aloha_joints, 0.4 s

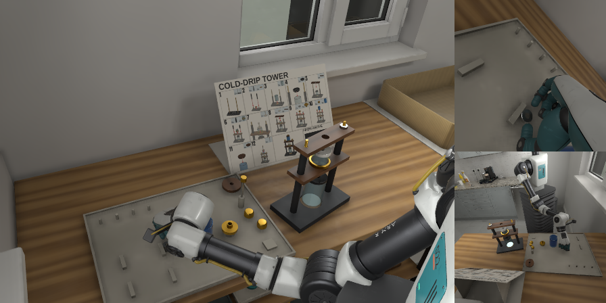R joints 25 -5 72 -25 -64 34, 577 -236 15, -1 0 -100, 87 -49 0, 17, tips 17 24 106, 17 70 108, 6 43 74, -10 40 66, -22 39 60. Torso joints 372. Base. Camera 201 343 825, 29 -75 -60, -92 -38 4
[0.431, -0.094, 1.252, -0.439, -1.116, 0.602, 0.18, 0.017, 0.024, 0.106, 0.017, 0.070, 0.108, 0.006, 0.043, 0.074, -0.010, 0.040, 0.066, -0.022, 0.039, 0.060, 0.372, 0.000, 0.000, 0.000]

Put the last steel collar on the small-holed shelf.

[0.431, -0.092, 1.224, -0.442, -1.091, 0.614, 0.18, 0.017, 0.025, 0.106, 0.017, 0.070, 0.107, 0.006, 0.043, 0.073, -0.010, 0.040, 0.065, -0.021, 0.039, 0.060, 0.372, 0.000, 0.000, 0.000]
